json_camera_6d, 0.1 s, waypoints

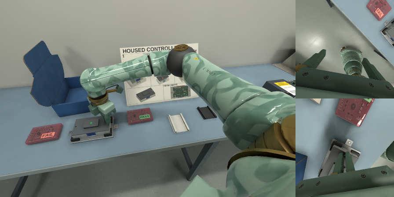R -180 95 558, 0 75 67, 77 42 -48, 8. L -417 159 203, 0 75 66, 78 -42 47, 110. Base. Head -39 41. Camera 496, 0 -75 -66
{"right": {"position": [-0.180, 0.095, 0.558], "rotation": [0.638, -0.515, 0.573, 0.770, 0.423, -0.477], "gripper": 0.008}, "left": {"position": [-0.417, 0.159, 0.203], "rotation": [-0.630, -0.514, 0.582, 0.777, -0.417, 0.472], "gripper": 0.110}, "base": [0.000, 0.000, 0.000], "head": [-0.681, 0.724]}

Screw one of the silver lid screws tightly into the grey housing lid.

{"right": {"position": [-0.180, 0.095, 0.558], "rotation": [0.633, -0.518, 0.575, 0.774, 0.420, -0.474], "gripper": 0.016}, "left": {"position": [-0.416, 0.160, 0.202], "rotation": [-0.630, -0.515, 0.581, 0.777, -0.417, 0.472], "gripper": 0.110}, "base": [0.000, 0.001, 0.000], "head": [-0.665, 0.719]}
